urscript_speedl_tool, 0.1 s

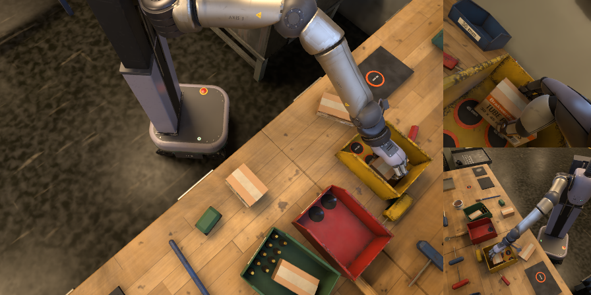R 465 734 198, 27 95 -13, 62 -28 -73, 57, tips 13 7 105, 17 79 107, 3 75 105, -10 75 102. Camera 772, 0 95 32, 100 0 0

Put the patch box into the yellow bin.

speedl(in_tool([0.000, -0.001, 0.004, 0.00, 0.00, 0.00]), a=5)
rq_move(117)
set_thumb([-0.010, -0.145, 0.025])
set_index([0.001, 0.036, -0.005])
set_middle([-0.003, 0.050, 0.005])
set_ring([-0.001, 0.024, 0.005])
